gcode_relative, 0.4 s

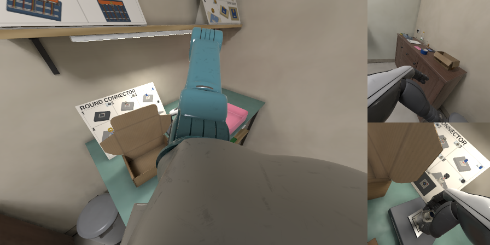R 184 -677 59, 1 0 -100, 90 -44 1, 24, tips 15 27 124, 24 66 125, 6 66 125. L 415 194 145, 38 -77 -52, -86 -50 11, 96, tips 15 12 123, 21 -106 124, 4 -106 125. Base. Head -86 39. Camera 86 -84 564, 6 -77 -63, -100 -8 0

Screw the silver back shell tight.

T1 G91 G1 X0.0 Y0.1 Z2.3 A0.0 B0.0 C0.0 S29.8
T1 M100 (thumb) -1.6 -26.7 8.0
T1 M100 (index) 2.2 15.0 3.9
T1 M100 (middle) 0.3 12.1 4.2
